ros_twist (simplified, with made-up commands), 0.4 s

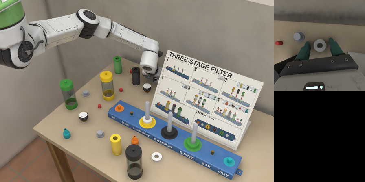R 929 -216 18, 51 7 -86, 13 -99 0, 64. Base. Camera -144 -689 1002, 65 35 -68, 45 -89 -3

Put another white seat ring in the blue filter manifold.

twist: {linear: {x: 0.000, y: 0.000, z: 0.000}, angular: {x: 0.00, y: 0.00, z: 0.00}}
gripper: {position: 0.037}
cmd_vel: {linear: {x: 0.000, y: 0.000}, angular: {z: 0.000}}
